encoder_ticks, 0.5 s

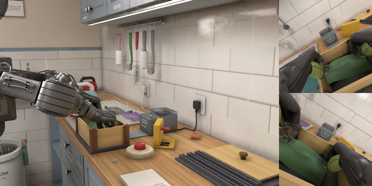R joints 79 76 -102 137 -164 60 -83, 434 -248 43, 28 15 -95, 95 -15 26, 0, tips 14 38 123, 16 55 124, 6 44 66, -10 42 58, -22 41 53. L joints 77 9 -86 111 33 -86 94, 437 -114 79, 11 -21 -97, -98 15 -14, 0, tips 16 -41 122, 16 -57 124, 6 -44 64, -10 -42 58, -22 -41 52. Torso joints 436. Base. Camera -85 -1236 406, 56 81 -17, 82 -57 -1
2949,2911,885,3611,184,2726,1105,0,14,38,123,16,55,124,6,44,66,-10,42,58,-22,41,53,2928,2154,1064,3310,2425,1065,3117,0,16,-41,122,16,-57,124,6,-44,64,-10,-42,58,-22,-41,52,436,0,0,2048

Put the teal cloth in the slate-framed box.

2949,2911,885,3611,184,2726,1105,13,15,26,124,15,67,125,7,43,73,-10,40,66,-21,40,59,2928,2154,1064,3311,2425,1065,3117,13,15,-27,125,15,-66,126,6,-43,74,-10,-40,66,-21,-40,59,436,0,0,2048
